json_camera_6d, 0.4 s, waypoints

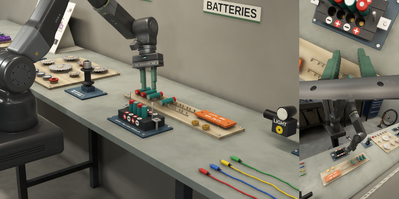R -3 -48 1861, 4 100 -7, -88 7 46, 30. Camera 693, 1 -94 -34
{"arm": {"position": [-0.003, -0.048, 1.861], "rotation": [-0.465, -0.039, -0.884, -0.884, 0.071, 0.462], "gripper": 0.030}}

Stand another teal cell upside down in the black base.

{"arm": {"position": [0.032, -0.032, 1.908], "rotation": [-0.695, 0.397, -0.600, -0.696, -0.159, 0.701], "gripper": 0.030}}
